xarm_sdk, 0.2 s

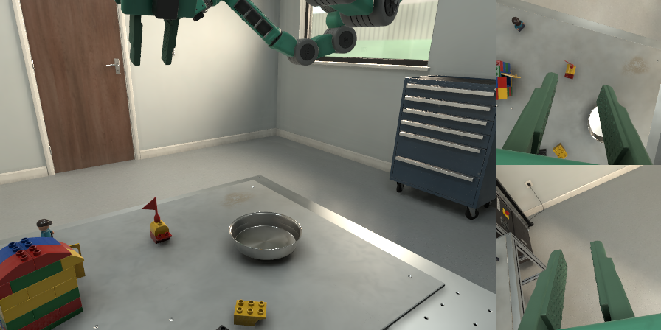R 640 -86 469, 83 24 -50, 27 -96 0, 27. L 578 564 373, 24 -41 -88, -87 -50 0, 43. Base. Camera 463 1172 399, -8 -94 -34, -100 8 0
right.set_servo_cartesian([639.6, -86.0, 469.2, 179.6, -60.1, 16.3])
right.set_gripper_position(219)
left.set_servo_cartesian([578.0, 563.7, 372.8, -179.8, -28.0, -60.2])
left.set_gripper_position(349)
base.move(0.0, 0.0, 0.0)

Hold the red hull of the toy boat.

right.set_servo_cartesian([639.5, -86.1, 441.1, 179.6, -60.1, 16.3])
left.set_servo_cartesian([578.0, 564.3, 344.7, -179.8, -28.0, -60.2])
base.move(-0.1, -0.2, 0.0)
